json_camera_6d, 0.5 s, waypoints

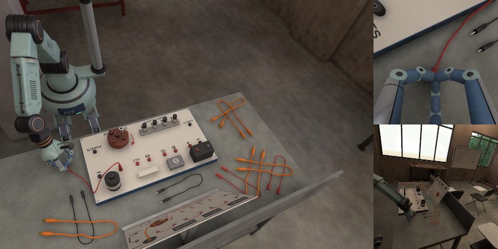R -521 183 1086, 20 73 65, -50 65 -57, 1, tips 0 -10 132, 7 3 132, -7 4 132. Base. Camera 1047, 10 -61 -79
{"arm": {"position": [-0.521, 0.183, 1.086], "rotation": [0.839, 0.211, -0.502, -0.504, 0.648, -0.571], "gripper": 0.001, "thumb": [0.000, -0.010, 0.132], "index": [0.007, 0.003, 0.132], "middle": [-0.007, 0.004, 0.132]}, "base": [0.000, 0.000, 0.000]}

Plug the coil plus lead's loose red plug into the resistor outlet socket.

{"arm": {"position": [-0.519, 0.174, 1.073], "rotation": [0.837, 0.219, -0.502, -0.510, 0.646, -0.568], "gripper": 0.000, "thumb": [0.000, -0.006, 0.131], "index": [0.001, 0.001, 0.131], "middle": [-0.002, 0.001, 0.130]}, "base": [0.000, 0.000, 0.000]}
